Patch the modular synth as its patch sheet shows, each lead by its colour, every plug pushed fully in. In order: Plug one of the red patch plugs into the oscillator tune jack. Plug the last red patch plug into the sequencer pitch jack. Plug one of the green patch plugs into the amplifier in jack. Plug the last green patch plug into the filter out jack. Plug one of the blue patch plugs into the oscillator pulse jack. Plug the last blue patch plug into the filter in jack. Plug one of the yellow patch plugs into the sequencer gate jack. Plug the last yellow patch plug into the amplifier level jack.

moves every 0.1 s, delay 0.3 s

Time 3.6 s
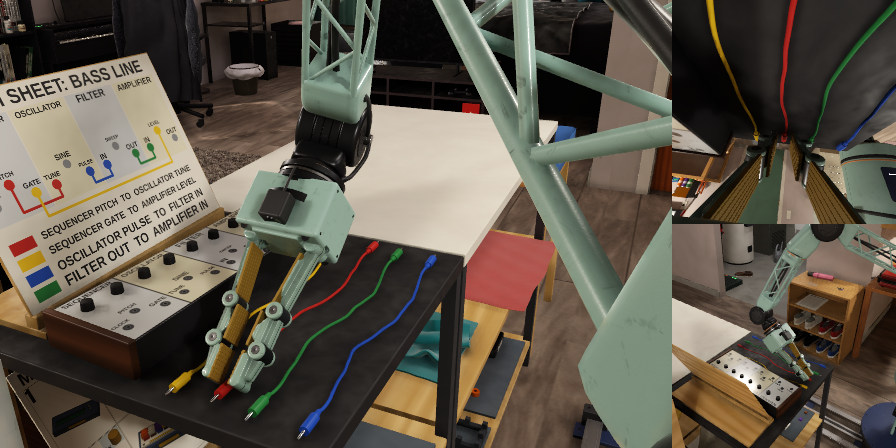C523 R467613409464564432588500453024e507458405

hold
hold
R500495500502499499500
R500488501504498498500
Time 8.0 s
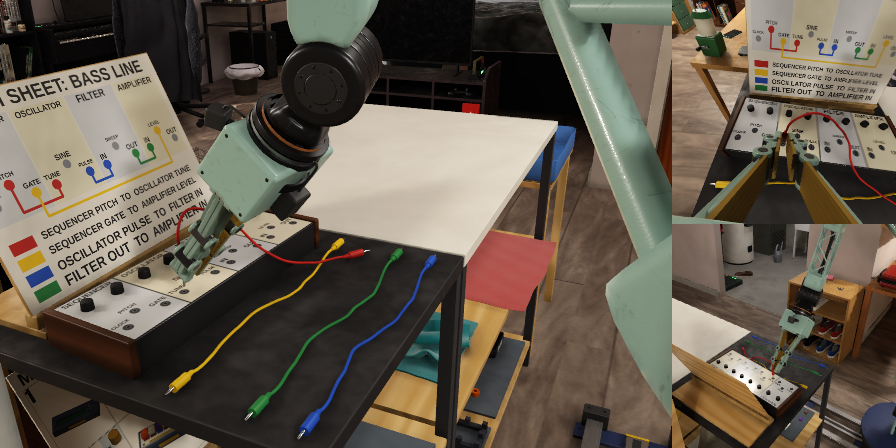C523 R451594441444576533550500586011e506418376

hold
R501502500
R501504500
R500505500
R500505500
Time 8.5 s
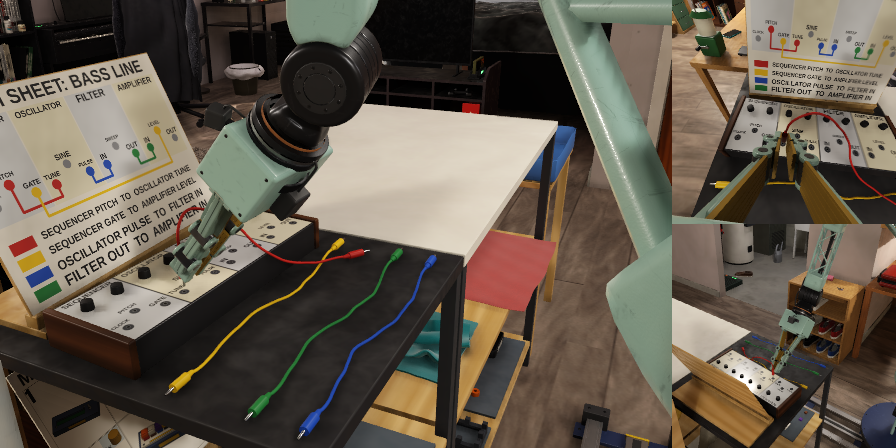C523 R451594441444576533551500586011e506418377

R500505500
R500506500
R501507500
R501508500499500499500
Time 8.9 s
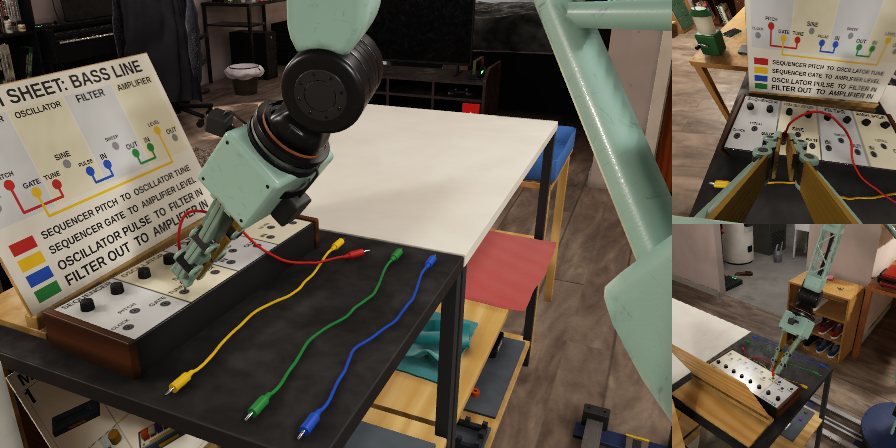C523 R451596441444576533550500586011e506419378

R500507500
R500507500
R500509500
R500510500
